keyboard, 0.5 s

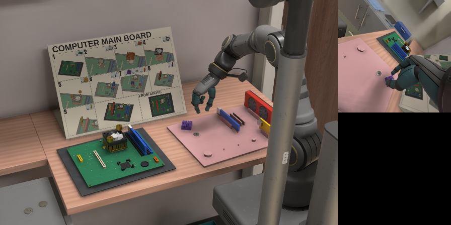R 117 874 1445, -1 100 0, -89 -1 -45, 9, tips 13 24 104, 13 55 105, 5 37 62. Base. Camera 1831, 1 52 85, 100 -1 0

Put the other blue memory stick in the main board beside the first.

> d63 f18 w29 q1
